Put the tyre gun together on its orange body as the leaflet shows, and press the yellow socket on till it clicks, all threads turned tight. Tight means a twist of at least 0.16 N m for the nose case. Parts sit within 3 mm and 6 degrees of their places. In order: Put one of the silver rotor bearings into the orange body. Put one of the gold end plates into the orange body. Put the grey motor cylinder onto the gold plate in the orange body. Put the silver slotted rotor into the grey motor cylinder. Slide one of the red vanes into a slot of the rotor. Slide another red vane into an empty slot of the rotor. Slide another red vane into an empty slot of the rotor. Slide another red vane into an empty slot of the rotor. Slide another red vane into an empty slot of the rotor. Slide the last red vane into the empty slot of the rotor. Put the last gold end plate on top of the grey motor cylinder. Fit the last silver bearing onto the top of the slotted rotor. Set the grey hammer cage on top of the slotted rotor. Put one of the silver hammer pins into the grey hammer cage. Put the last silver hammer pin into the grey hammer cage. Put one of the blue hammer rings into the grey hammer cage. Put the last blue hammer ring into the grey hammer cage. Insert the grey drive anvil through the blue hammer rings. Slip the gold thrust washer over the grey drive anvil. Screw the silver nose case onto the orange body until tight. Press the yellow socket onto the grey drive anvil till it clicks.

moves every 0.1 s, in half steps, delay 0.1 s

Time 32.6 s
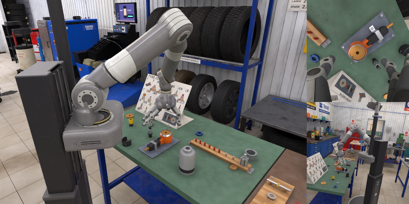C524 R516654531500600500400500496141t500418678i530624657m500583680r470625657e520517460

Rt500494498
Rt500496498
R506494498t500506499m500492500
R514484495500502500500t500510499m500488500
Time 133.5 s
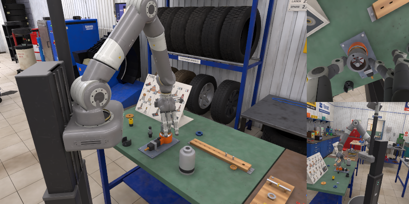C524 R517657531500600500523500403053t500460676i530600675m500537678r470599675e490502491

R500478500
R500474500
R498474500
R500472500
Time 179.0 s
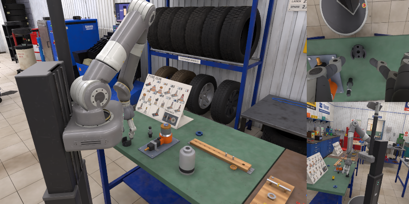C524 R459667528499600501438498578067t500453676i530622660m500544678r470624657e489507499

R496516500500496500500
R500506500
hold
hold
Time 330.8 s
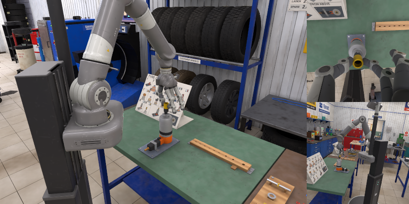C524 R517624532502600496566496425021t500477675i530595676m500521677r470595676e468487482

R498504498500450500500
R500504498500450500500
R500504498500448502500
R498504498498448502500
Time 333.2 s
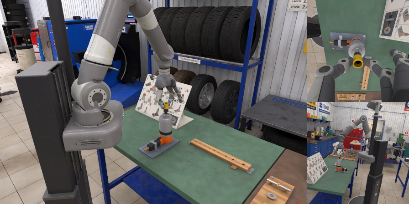C524 R517624532504600502568496573021t500477675i530595676m500521677r470595676e474485473

R500504498500446500500
R502506498500452500500
R502504498500482500500
R500504498500512500500
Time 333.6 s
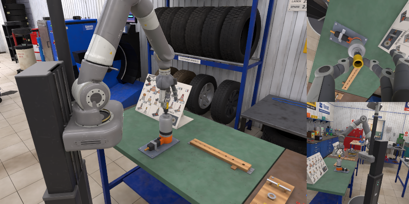C524 R517624532503600503534496594021t500477675i530595676m500521677r470595676e476486471

R500506500500516500500
hold
R500504498
hold
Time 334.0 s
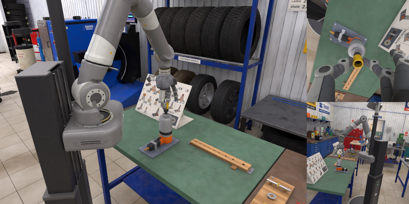C524 R517624532504600503540496592020t500477675i530595676m500521677r470595676e476486471

R500504498500504500500
R500504500500524502500
R500504500500544502500
R500504500500552500500
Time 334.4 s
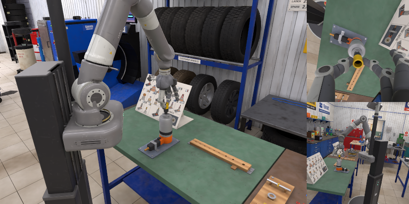C524 R517624532503600503551496586021t500477675i530595676m500521677r470595676e476486472

R500504500500554500500
R500504500500554500500
R500504500500554500500
R500504500500554500500
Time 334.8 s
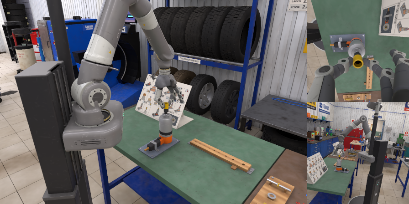C524 R517624532504600501582496558021t500477675i530595676m500521677r470595676e474485474

R500504500500554500500
R500504500500554500500
R502502500500554498500
R500500500500554498500
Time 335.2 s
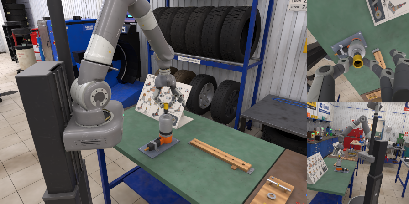C524 R517625532504600499598496519021t500477675i530595676m500521677r470595676e472486476

R500500500500554500500
R502500500500552500500
R502500500500552500500
R500500500500552500500
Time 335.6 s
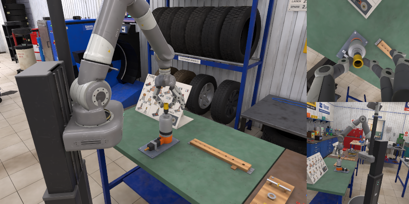C524 R517625532503600498597496478021t500477675i530595676m500521677r470595676e471486479

R500500500500552500500
R502500500500554500500
R502500500500548500500
R500498500500516500500
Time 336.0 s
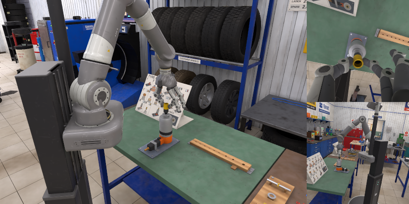C524 R517625532502600496580496440021t500477675i530595676m500521677r470595676e469487481

R500498500500486500500
R500500498500482498500
hold
R500500500500498500500
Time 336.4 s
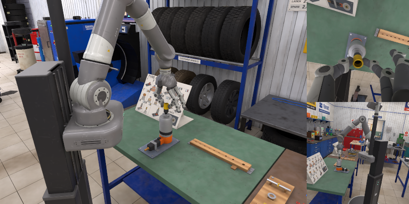C524 R517625532503600497582496443021t500477675i530595676m500521677r470595676e469487481

hold
R500498500
R500494500
R500490498
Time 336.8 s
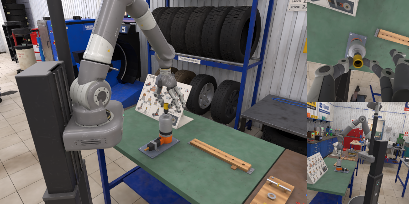C524 R517625532502600496582496443021t500477675i530595676m500521677r470595676e469487481

R498488496
R496486494
R492488490
R489492485
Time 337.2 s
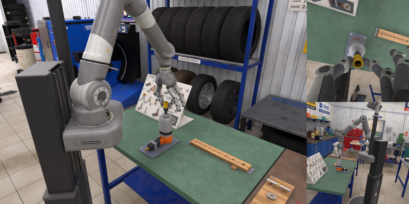C524 R517622531502600497582496443021t500477675i530595676m500521677r470595676e468485479

R489494485
R493496488
R496498492
hold
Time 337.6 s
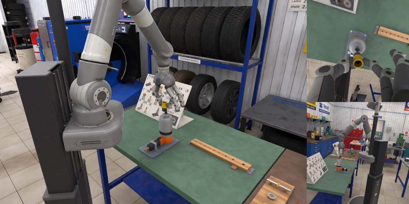C524 R514621528502600497582496443021t500477675i530595676m500521677r470595676e466484477

hold
R502500504
R506500508
R509502512
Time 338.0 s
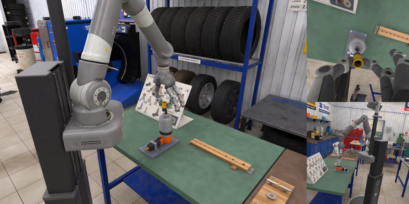C524 R515621528502600496582496443021t500477675i530595676m500521677r470595676e466484477

R509502514
R507504512
R506508508
R502508504
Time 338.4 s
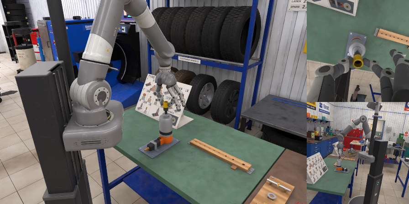C524 R517622531502600496582496443021t500477675i530595676m500521677r470595676e468485479

R500506500
R500506498
R500508498
R500508500
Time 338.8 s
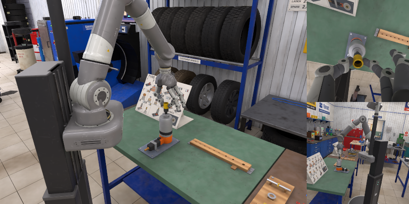C524 R517624531502600496582496443021t500477675i530595676m500521677r470595676e469486480

hold
R500502500
hold
hold
R500500500500478500500
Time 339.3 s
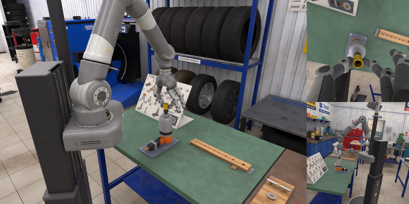C524 R517625532502600496582496443021t500477675i530595676m500521677r470595676e469487481

R498502498500456500500
R498502498500448500500
R500502500500448500500
R500502500500448500500t500521492m500464482
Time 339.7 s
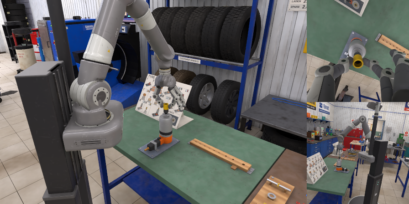C524 R517625532503600497595496468021t500477675i530595676m500521677r470595676e470486480

R500502500500448500500
R500504498500450500500
R500504498500456500500
R500504500500484500500
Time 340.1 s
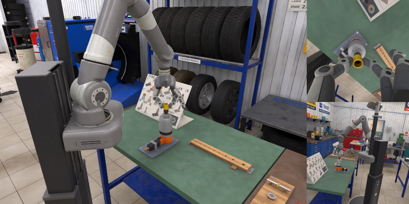C524 R517626532504600499600496507021t500477675i530595676m500521677r470595676e472486478

R500504500500514500500
R500508500500518500500
R500512500
R500514498
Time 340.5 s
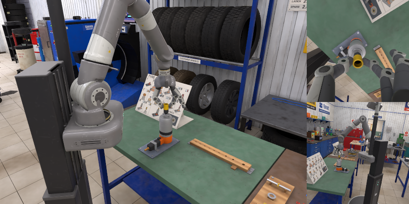C524 R517626532504600499599496509021t500477675i530595676m500521677r470595676e472486478

R500514498
R500516500
R500516500
hold
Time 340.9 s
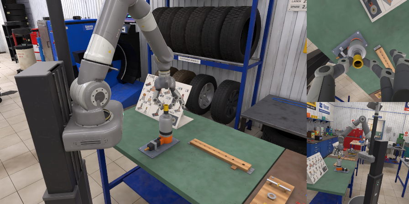C524 R517628532504600499600496508020t500477675i530595676m500521677r470595676e473487479

R500510500
hold
hold
R500504500
R500498498
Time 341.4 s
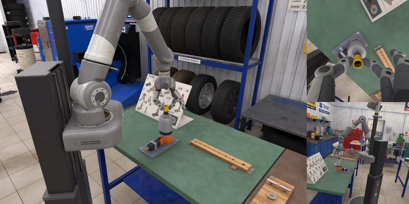C524 R517628532504600499600496508020t500477675i530595676m500521677r470595676e473487479

R500496500
R500494500
R500492500
R500492500
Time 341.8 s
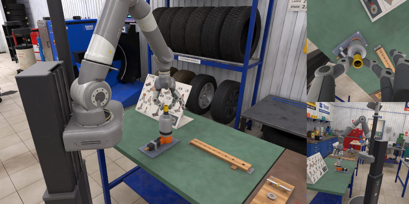C524 R517628532504600499600496508021t500476675i530595676m500521677r470595676e472487479

hold
hold
R500498500
R500500500t500517494m500473488
Rt500506498m500490497
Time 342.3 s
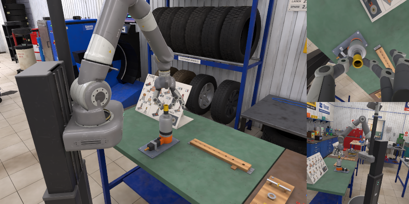C524 R517627532504600499600496508021t500476675i530595676m500521677r470595676e472487479

R500500498t500499500m500501500
Rt500498500m500502500
Rt500497500m500502500
Rt500496500m500503500
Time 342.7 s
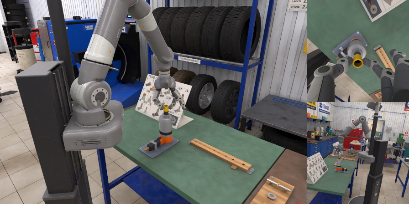C524 R517628531504600499600496508026t500474676i530595676m500523678r470595676e472487479

Rt500490500i500515492m500509500r500515492
Rt500492500i500520489m500509500r500520489
Ri500519488r500522486
Ri500515489r500515489
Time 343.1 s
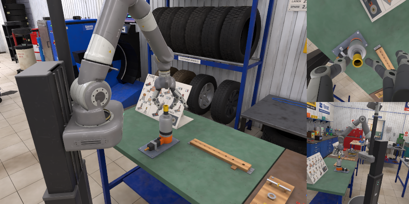C524 R517628531504600499600496508042t500466676i530611668m500532678r470610668e472487479

R500498500i500511491r500510492
R500490500r500506495
R500478500i500504497
R500464500r500502498
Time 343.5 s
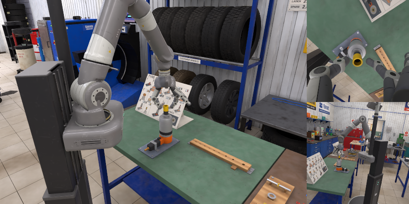C524 R517626532504600499600496508045t500465676i530623658m500533678r470623658e472486478

R500452500
R500446500
R500446500
R500454500
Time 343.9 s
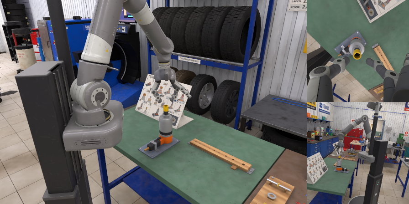C524 R517615532505600499600495508045t500465676i530625657m500533678r470624657e467483473

R500466500
R500482500
hold
hold
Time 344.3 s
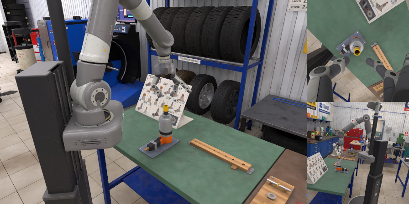C524 R517609532504600499600496508045t500465676i530625657m500533678r470624657e464481470

hold
hold
hold
hold
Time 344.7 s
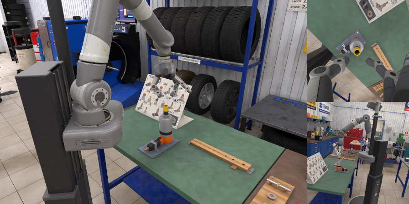C524 R517609532504600499600496508045t500465676i530625657m500533678r470624657e464481470

hold
hold
hold
hold
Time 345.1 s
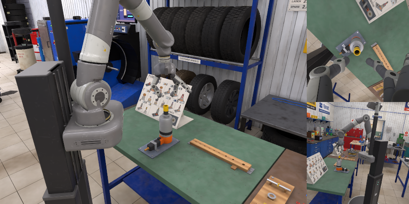C524 R517609532504600499600496508045t500465676i530625657m500533678r470624657e464481470

done
